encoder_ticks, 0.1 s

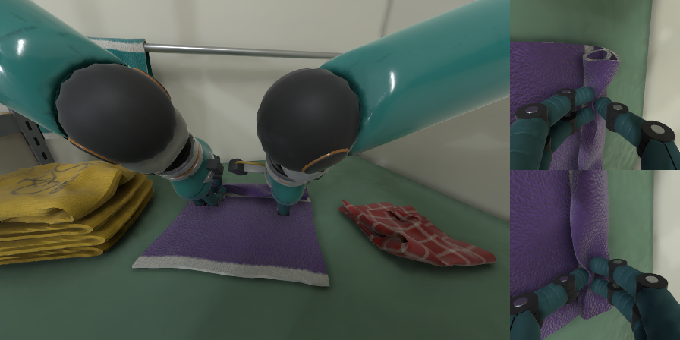R joints 88 37 -94 113 30 -86 113, 507 -56 895, 74 -8 -67, 66 -6 75, 0, tips 0 -15 144, 12 3 146, -12 2 147. L joints 98 45 -109 119 26 -67 -64, 514 78 898, 74 -10 -67, 66 -7 74, 0, tips 0 9 146, 12 -9 147, -12 -8 147. Torso joints 482. Base. Head 0 24. Camera 201 0 1072, 91 0 -41, 0 -100 0
3049,2464,979,3338,2385,1064,3334,0,0,-15,144,12,3,146,-12,2,147,3166,2564,812,3397,2339,1290,1315,0,0,9,146,12,-9,147,-12,-8,147,482,0,0,2048,2047,2321

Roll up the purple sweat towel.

3044,2458,972,3347,2379,1054,3347,0,0,-6,141,12,-4,143,-12,-6,142,3158,2562,809,3406,2329,1280,1323,0,0,-6,140,12,1,142,-12,1,142,482,0,0,2048,2047,2320
